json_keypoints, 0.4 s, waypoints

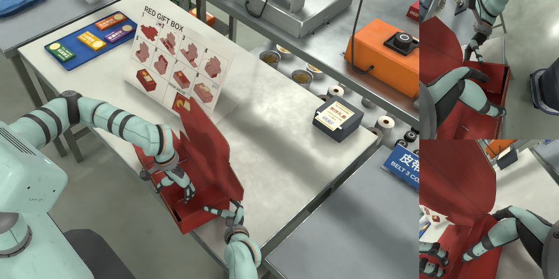R 486 -33 859, -8 97 -24, 94 0 -33, 81, tips 24 -13 101, 17 82 106, 3 89 105. L 391 57 908, -33 21 -92, -59 72 37, 71, tips 13 -3 105, 18 -83 106, 3 -89 105. Base. Camera 87 -444 1870, 42 46 -78, 73 -68 -1
{"right": {"points": [494.9, -149.2, 888.0, 438.0, -32.8, 876.0, 533.0, -33.3, 842.9], "thumb": [24.1, -12.8, 101.4], "index": [17.2, 81.6, 105.7], "middle": [3.4, 89.5, 105.2]}, "left": {"points": [430.8, 31.8, 1018.0, 364.6, 89.6, 924.5, 418.2, 24.5, 890.5], "thumb": [12.7, -2.5, 104.9], "index": [17.8, -83.3, 105.6], "middle": [3.3, -88.9, 105.1]}, "base": [0.0, 0.0, 0.000]}

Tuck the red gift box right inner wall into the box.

{"right": {"points": [494.7, -147.7, 883.2, 442.8, -31.4, 867.3, 529.2, -32.5, 838.2], "thumb": [10.4, -5.4, 102.3], "index": [16.2, 76.6, 106.7], "middle": [3.3, 88.7, 105.0]}, "left": {"points": [421.9, 18.5, 1024.5, 380.0, 77.1, 919.5, 414.0, 1.9, 898.5], "thumb": [12.7, -1.8, 104.8], "index": [17.8, -76.5, 105.6], "middle": [3.2, -81.3, 105.2]}, "base": [0.0, -0.1, 0.000]}
